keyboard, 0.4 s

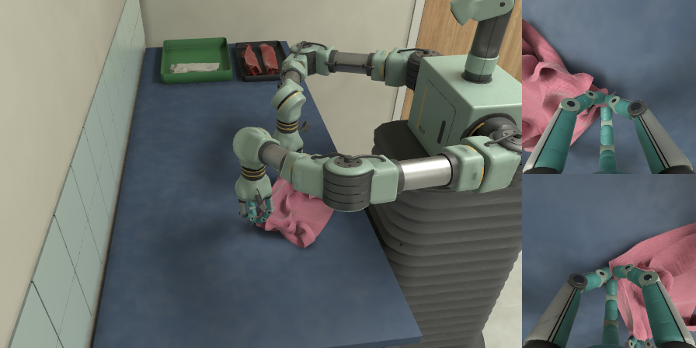R 74 834 1111, 0 100 -1, 30 0 -95, 4, tips 0 -3 146, 10 9 146, -9 11 143. L -19 834 901, 0 100 0, -72 0 -70, 3, tips 0 0 146, 10 -9 147, -10 -10 145. Base. Camera 874, 0 61 80, 100 0 0

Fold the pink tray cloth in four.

R> r8 w1 z3 L> d1 r8 z11
